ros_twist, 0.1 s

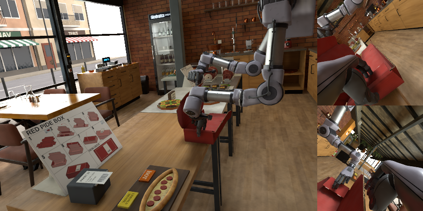R 484 -30 1053, -1 61 -79, -1 79 61, 0, tips 21 44 80, 20 48 125, 5 43 74, -11 40 66, -27 37 59. L 382 196 862, 15 -14 -98, -6 99 -15, 49, tips 15 -15 124, 23 -79 125, 5 -79 125, -11 -40 66, -27 -38 60. Base. Camera -37 1245 1339, 51 -81 -27, -86 -50 -11

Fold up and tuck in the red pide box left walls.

right_twist: {linear: {x: -0.055, y: -0.005, z: 0.002}, angular: {x: 0.00, y: 0.00, z: 0.00}}
right_gripper: {position: 0.000}
right_thumb: {thumb_x: 0.000, thumb_y: 0.000, thumb_z: 0.000}
right_index: {index_x: 0.001, index_y: -0.019, index_z: 0.001}
right_middle: {middle_x: 0.000, middle_y: 0.000, middle_z: 0.000}
right_ring: {ring_x: 0.000, ring_y: 0.000, ring_z: 0.000}
right_little: {little_x: 0.000, little_y: 0.000, little_z: 0.000}
left_twist: {linear: {x: 0.000, y: 0.000, z: 0.000}, angular: {x: 0.00, y: 0.00, z: 0.00}}
left_gripper: {position: 0.049}
left_thumb: {thumb_x: 0.000, thumb_y: 0.000, thumb_z: 0.000}
left_index: {index_x: 0.000, index_y: 0.000, index_z: 0.000}
left_middle: {middle_x: 0.000, middle_y: 0.000, middle_z: 0.000}
left_ring: {ring_x: 0.000, ring_y: 0.000, ring_z: 0.000}
left_little: {little_x: 0.000, little_y: 0.000, little_z: 0.000}
cmd_vel: {linear: {x: 0.000, y: 0.000}, angular: {z: 0.00}}
